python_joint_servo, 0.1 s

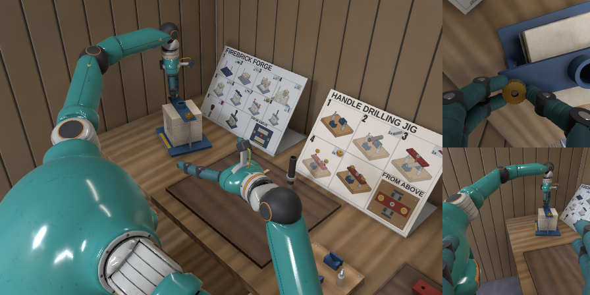R joints 54 64 20 139 128 -57 82, 301 -92 362, 1 99 -14, 100 -2 -1, 126, tips 0 -75 146, 12 74 147, -12 74 147. L joints 123 92 -102 60 -70 91 -125, 522 575 160, 1 -1 -100, -45 -89 0, 18, tips 0 18 145, 12 -17 146, -12 -17 145. Torso joints 400. Base. Camera -75 -728 895, 43 70 -57, 85 -53 0
right.servo_j([0.938, 1.121, 0.342, 2.429, 2.238, -1.000, 1.427])
right.gripper.move(0.126)
right.move_thumb(0.000, -0.075, 0.146)
right.move_index(0.012, 0.074, 0.147)
right.move_middle(-0.012, 0.074, 0.147)
left.servo_j([2.150, 1.606, -1.779, 1.046, -1.229, 1.588, -2.180])
left.gripper.move(0.018)
left.move_thumb(0.000, 0.018, 0.145)
left.move_index(0.012, -0.017, 0.146)
left.move_middle(-0.012, -0.017, 0.145)
torso.move(0.400)
base.move(0.000, 0.000, 0.000)

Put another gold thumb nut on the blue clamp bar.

right.servo_j([0.939, 1.122, 0.341, 2.429, 2.238, -1.000, 1.428])
left.servo_j([2.160, 1.608, -1.791, 1.052, -1.230, 1.582, -2.622])
left.gripper.move(0.003)
left.move_thumb(0.000, 0.003, 0.138)
left.move_index(0.012, -0.007, 0.143)
left.move_middle(-0.012, -0.006, 0.142)
